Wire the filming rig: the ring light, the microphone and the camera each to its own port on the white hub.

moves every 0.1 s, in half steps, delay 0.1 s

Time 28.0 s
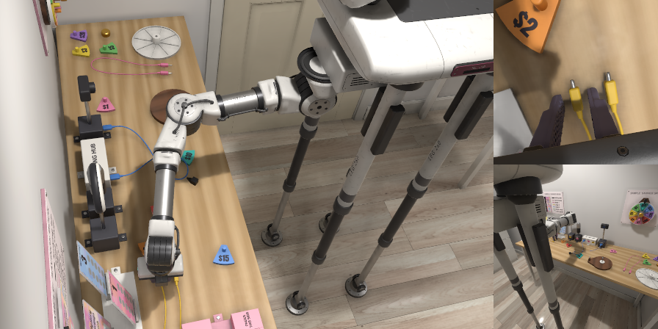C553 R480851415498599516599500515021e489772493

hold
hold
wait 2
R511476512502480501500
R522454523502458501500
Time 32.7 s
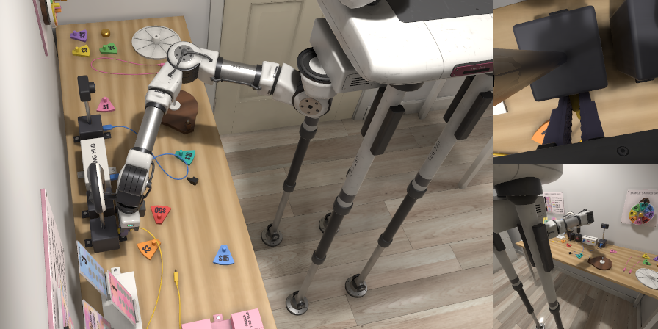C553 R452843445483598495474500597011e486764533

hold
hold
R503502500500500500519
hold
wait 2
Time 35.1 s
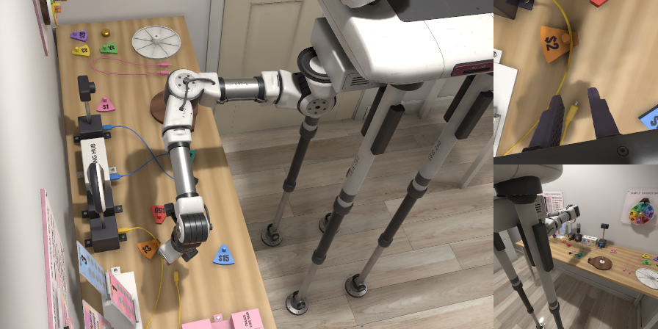C553 R489836423480595522575500566030e488759498

R525514454506558502500
R501516464506554502500
R479516478506546502500
R471514489503534503500
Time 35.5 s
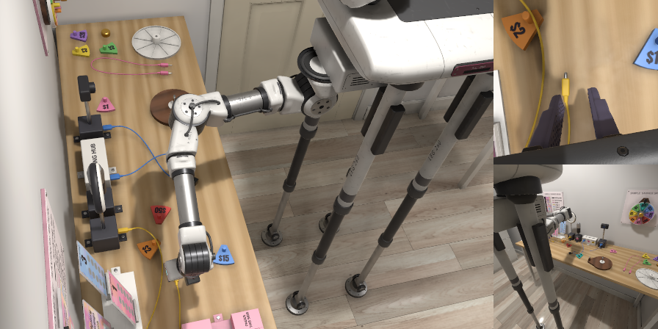C553 R495838414490594533595499530030e492764483

R478508498
R492504501500504500500
hold
hold
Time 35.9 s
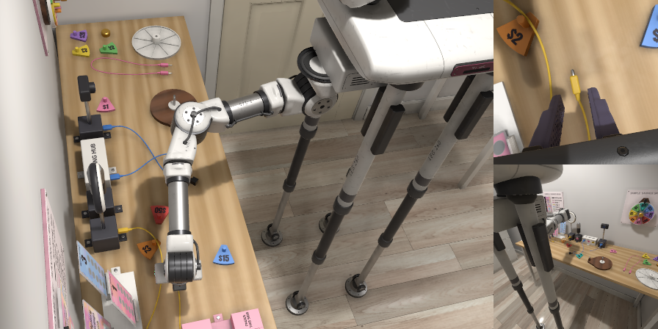C553 R491840412495593536599500515030e494766480

R499518504
R498538512
R499544514500502500500
R498536512
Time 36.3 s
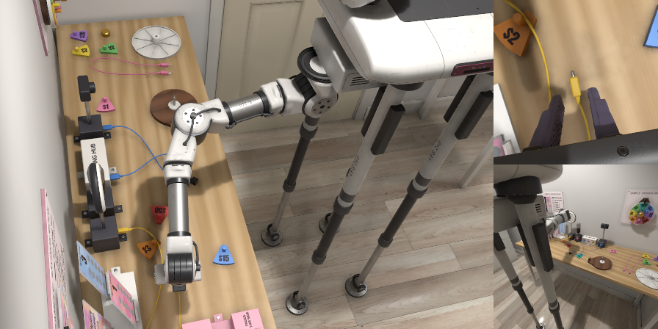C553 R491844413495593536599500515030e493768481

R498528509
R498522509
R499512507
R500504503
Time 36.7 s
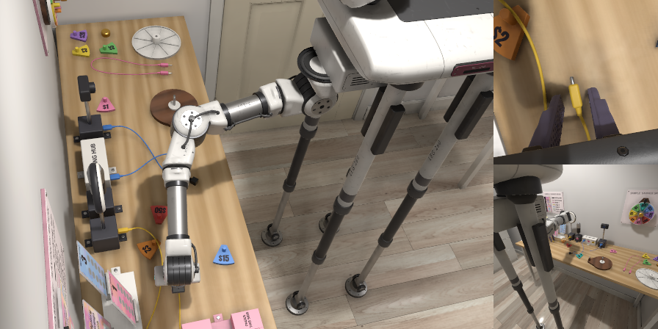C553 R491851416495593536599500514030e493771482

hold
R501500498500500500470
hold
R500500500
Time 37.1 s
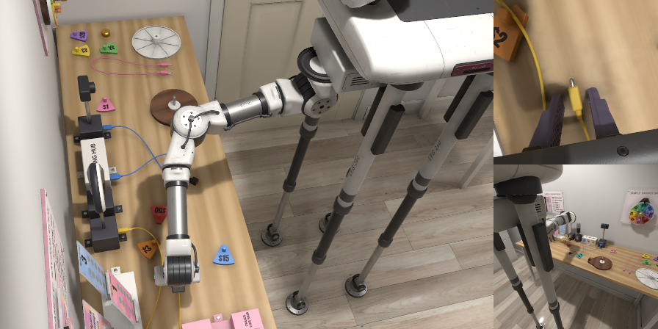C553 R491851416495593536599500514030e493771482

hold
hold
hold
hold
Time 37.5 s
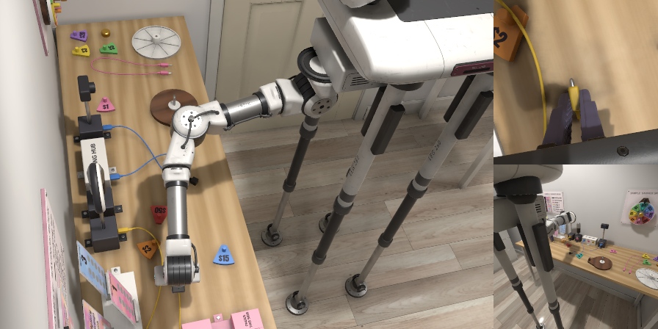C553 R491851416495593536599500514011e493771482

hold
R497462503500492500500
R496422505500484500500
R494392508500480500500
R495384509500478500500e495440525
